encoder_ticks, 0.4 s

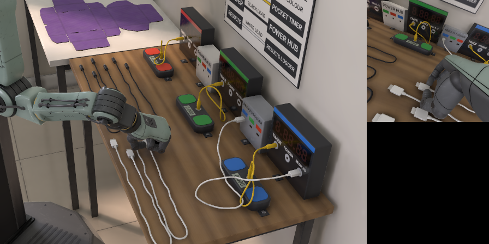R joints 3 -5 116 37 -93 -34, 441 126 793, -21 21 -96, 72 69 -1, 3, tips 22 38 129, 24 69 131, 8 52 77, -13 50 69. Torso joints 620. Base. Camera 1005 -902 1702, -34 75 -57, 90 43 4
2088,1987,3362,2466,995,1662,3,22,38,129,24,69,131,8,52,77,-13,50,69,620,0,0,2048

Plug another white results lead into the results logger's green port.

2079,1994,3394,2455,984,1713,0,23,43,127,25,63,128,8,54,75,-13,52,68,620,0,0,2048
